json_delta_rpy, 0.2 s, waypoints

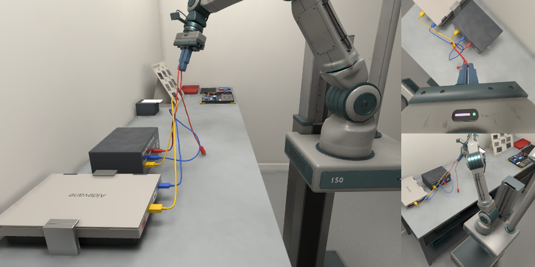R -115 -514 316, 33 -30 -90, -67 -74 -1, 3. Base. Camera 841 -433 398, -94 -2 -33, -1 100 -3

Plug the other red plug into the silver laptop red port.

{"arm": {"position": {"x": -3.5, "y": 9.8, "z": -15.9}, "rotation": {"roll": 0.3, "pitch": 0.3, "yaw": 3.4}, "grip": 0.00}, "base": {"forward": 0.1, "left": 0.0, "turn_left": 0.0}}
